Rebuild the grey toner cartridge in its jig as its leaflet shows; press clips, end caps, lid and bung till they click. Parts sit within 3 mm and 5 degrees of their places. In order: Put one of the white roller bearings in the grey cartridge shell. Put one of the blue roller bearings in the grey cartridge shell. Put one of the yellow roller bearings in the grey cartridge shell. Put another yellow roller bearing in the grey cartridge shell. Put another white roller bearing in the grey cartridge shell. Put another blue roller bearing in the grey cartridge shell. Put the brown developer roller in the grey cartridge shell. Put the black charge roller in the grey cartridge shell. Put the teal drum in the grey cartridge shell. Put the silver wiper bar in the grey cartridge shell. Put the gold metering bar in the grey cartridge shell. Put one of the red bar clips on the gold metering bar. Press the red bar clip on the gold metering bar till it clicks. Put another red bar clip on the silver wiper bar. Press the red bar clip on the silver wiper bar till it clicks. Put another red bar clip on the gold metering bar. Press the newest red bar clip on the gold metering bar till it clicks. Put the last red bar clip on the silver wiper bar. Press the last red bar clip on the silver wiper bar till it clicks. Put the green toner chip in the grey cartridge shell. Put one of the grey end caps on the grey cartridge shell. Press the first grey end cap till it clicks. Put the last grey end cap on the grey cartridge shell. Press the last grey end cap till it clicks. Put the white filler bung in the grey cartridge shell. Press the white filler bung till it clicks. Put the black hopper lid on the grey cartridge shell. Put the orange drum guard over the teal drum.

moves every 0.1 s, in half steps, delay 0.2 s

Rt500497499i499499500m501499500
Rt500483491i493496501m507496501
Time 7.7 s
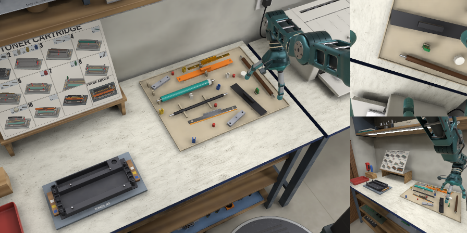C554 R599778501500600500468500595148t500416653i573542653m427542653e606695458

Rt500473483i479488506m521488506
Rt500474481i479488505m521488505
Rt500484487i479488503m521488503
Ri479488501m521488501
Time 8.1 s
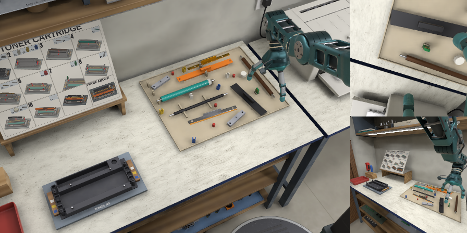C554 R599778501500600500468500595146t500395641i560535656m440535656e606695458

Ri479488499m521488499
Ri479488497m521488497
Ri483490496m517490496
Ri487493496m513493496
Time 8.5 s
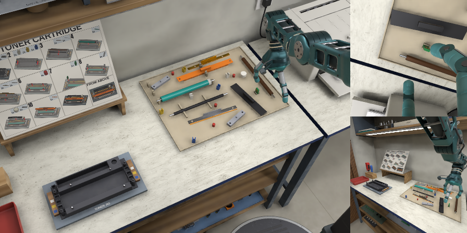C554 R599778501500600500468500595114t500384631i535520658m465520658e606695458

Ri493496497m507496497
hold
hold
hold
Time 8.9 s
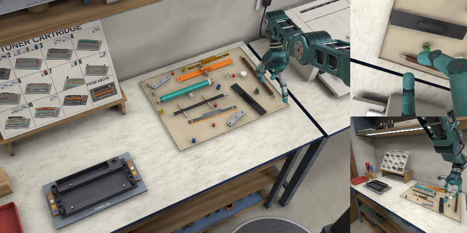C554 R599778501500600500468500595090t500384631i519511653m481511653e606695458

B497500505
B488500517
B476499533
R499496494 B464498548
R498494489 B456498559
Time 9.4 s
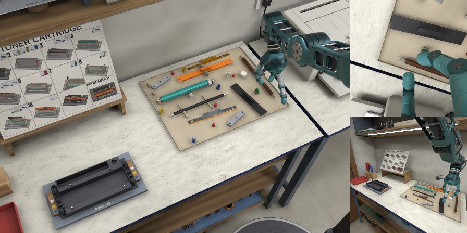C554 R596778498500600499465500594090t500384631i519511653m481511653e605695456

B450497567
B448497571
R500500503 B448497570
B452497564
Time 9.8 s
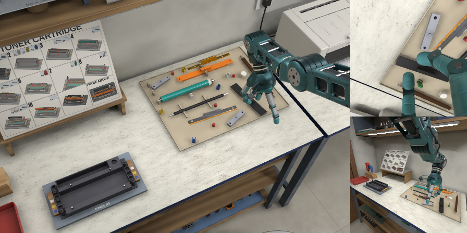C554 R582778475500600500451500587090t500384631i519511653m481511653e598695435

B460498555
B470499541
R499502504 B480499525
R500504507 B493500511
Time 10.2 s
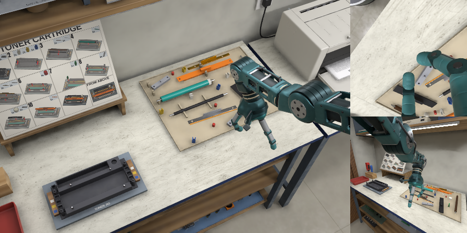C554 R571777443500600500434500575090t500384631i519511653m481511653e594695409

B506500504
B520500506
B532500512
R495504504 B543500518
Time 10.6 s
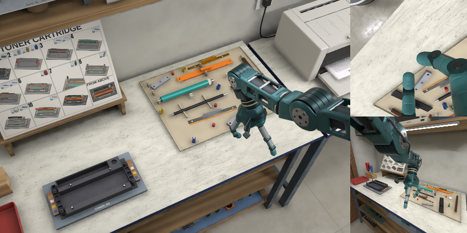C554 R569777440500600500432500573090t500384631i519511653m481511653e593695403

B552501523
R496502502 B559501526
B564501526
B565501526
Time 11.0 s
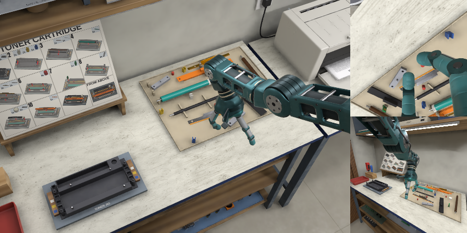C554 R549777449500600500428500569090t500384631i519511653m481511653e578695413

B564502527
B561501526
B555501521
B546501518
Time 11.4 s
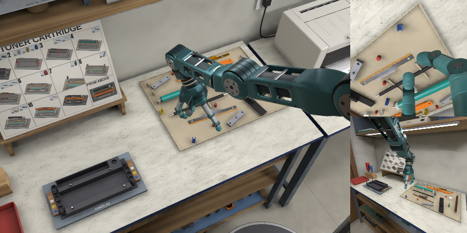C554 R524778460500600500423500564090t500384631i519511653m481511653e553695427

B535501515
B524500509
B512500503
hold
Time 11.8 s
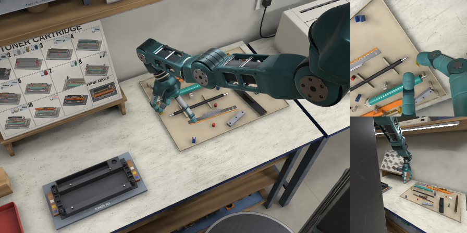C554 R500778467500600500419500559090t500384631i519511653m481511653e533695435

hold
hold
hold
hold
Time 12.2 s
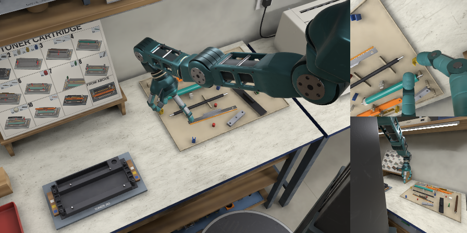C554 R500777468500600500419500559090t500384631i519511653m481511653e530695437

hold
hold
hold
R501498513504492505500
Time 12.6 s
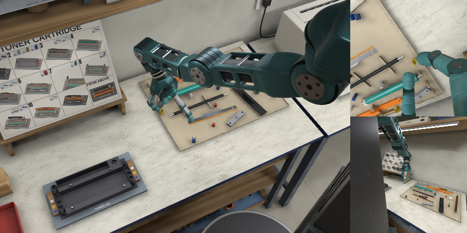C554 R499778468500600500419500559090t500384631i519511653m481511653e530695437

R499500529509480509500
R507502545511466508500
R519500556513454507500
R537496554507446500500
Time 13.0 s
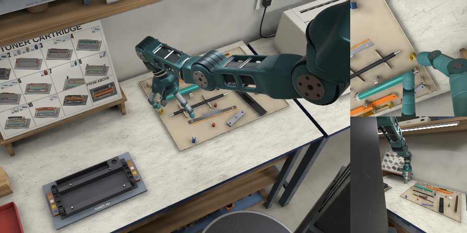C554 R500778472496600504414494551090t500384631i519511653m481511653e532697436

R553494546501444491500
R566492538495444484500
R570490533491446481500
R558492539493446485500
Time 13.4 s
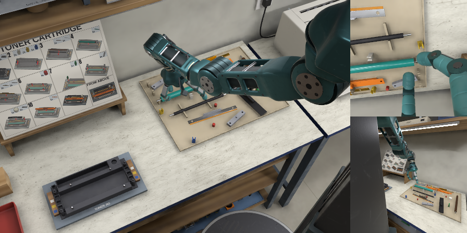C554 R509777483496600505401495513090t500384631i519511653m481511653e537702436

R541496552499442492500
R529498558502440494500
R525498558502442497500
R519498556504442498500
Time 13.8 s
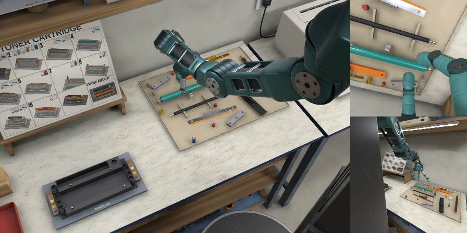C554 R521775492504600501404504471090t500384631i519511653m481511653e542705437

R517498555504442498500
R515500551504442498500
R512502548503440500500
R509504541503440500500
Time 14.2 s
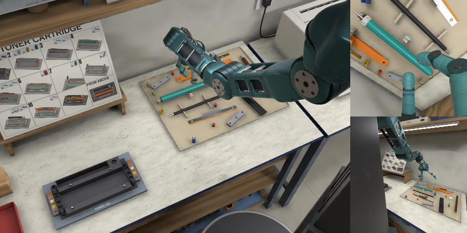C554 R525775504505600504425507434090t500384631i519511653m481511653e547708437

R510508534503442500500
R510512527504442501500
R511520518504442501500
R510532507504442501500
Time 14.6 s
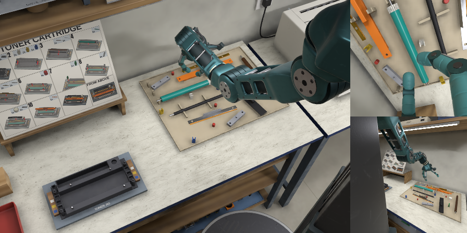C554 R528776513504600507461508408090t500384631i519511653m481511653e552711437

R507546497504442501500
R502566484504442501500
R494578474503448502500
R492572477502462501500
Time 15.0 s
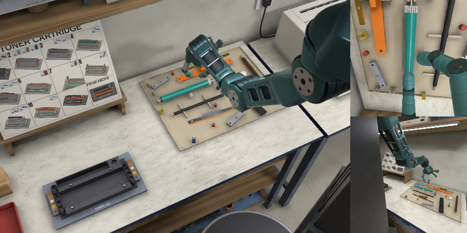C554 R530784514500599511503511401090t500384631i519511653m481511653e559716433

R492552484502476501500
R493528493
R498510496
hold
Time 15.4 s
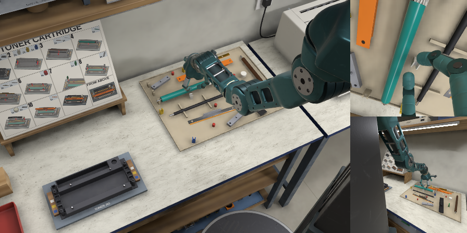C554 R528797510497599512528512405090t500384631i519511653m481511653e562719431

hold
R494506488500498500500
R487514481500496500500
R489526482500496500500
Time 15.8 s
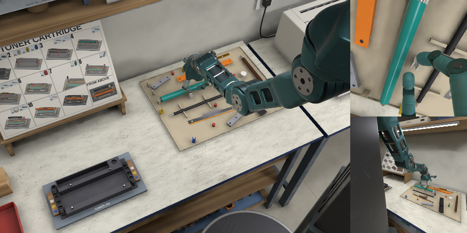C554 R528797510496599512527512405090t500384631i519511653m481511653e562719431

R494534491500496500500
R498530496
R500520497
hold
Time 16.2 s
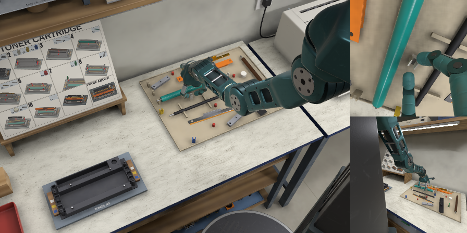C554 R526802506496599512530512405090t500384631i519511653m481511653e561718431

R500502500
hold
hold
Ri493496500m507496500
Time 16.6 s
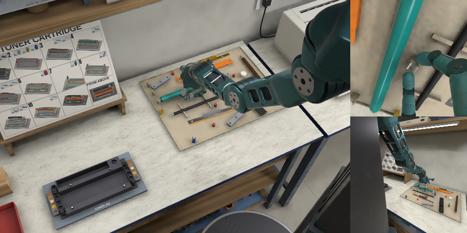C554 R526805506496599512530512406090t500384631i519511653m481511653e560717432

hold
hold
hold
hold
Ri497498499m503498499
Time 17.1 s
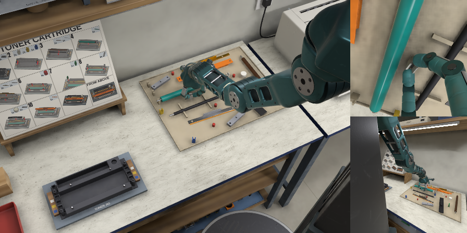C554 R526805506496599512530512406081t500384631i513508653m487508653e560717432

Ri496498499m504498499
Ri495497498m505497498
hold
Ri495497497m505497497
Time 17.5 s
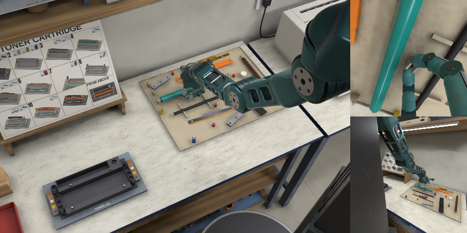C554 R526805506496599512530512406080t500384631i513507653m487507653e560717432

hold
hold
R500488500
R500472500
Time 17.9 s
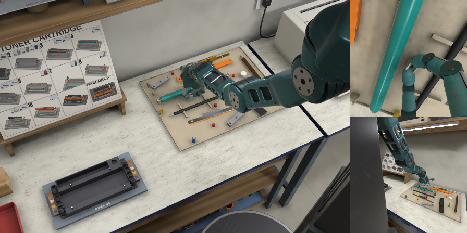C554 R526805506496599512530512406079t500384631i512507653m488507653e560717432

R497448490499502502500
R493430475499506502500
R487438439499508504500
R479456406497508508500
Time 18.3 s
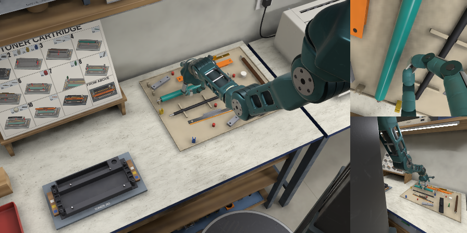C554 R525799506496599512530512405079t500384631i512507653m488507652e562720428

R469478389496498509500
R461490387497488508500
R457498389495482506500
R453500392495482506500
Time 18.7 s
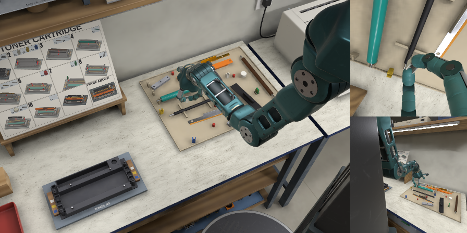C554 R519789486490599511527513405079t500384631i512507652m488507652e567728411

R450500392495486506500
R446500394495490506500
R440500399495494506500
R432500403495494506500
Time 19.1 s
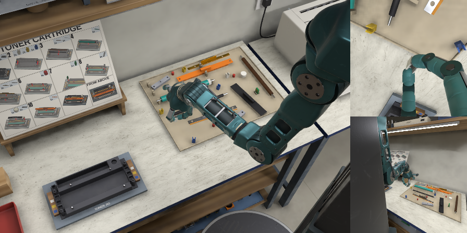C554 R508788463485599507537512408079t500384631i512507652m488507652e572731399

R424498410495496506500
R418498416495496506500
R413498419496496505500
R412500421498496503500
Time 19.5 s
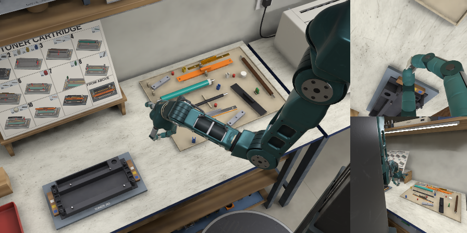C554 R493788443480598504540512409079t500384631i512507652m488507652e571732395

R415500423498498503500
R424504428498498503500
R446510446
R467514467
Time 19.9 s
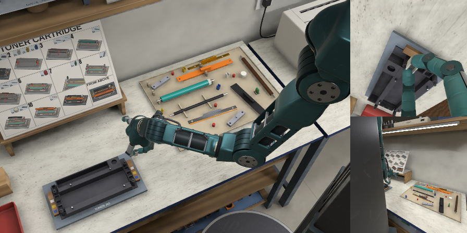C554 R474788426477597503541512410079t500384631i512507652m488507652e560729394

R486510485
R496504495
R502502501499500502500
R502500501
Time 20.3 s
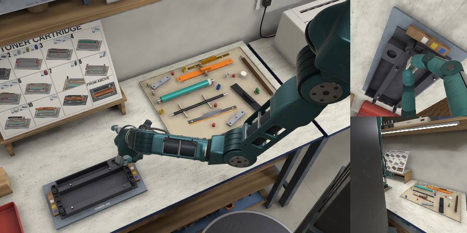C554 R467790420477597502542512410079t500384631i512507652m488507652e553727393

R500500500
R501508498500498500500
R503516500500494500500
R506520499
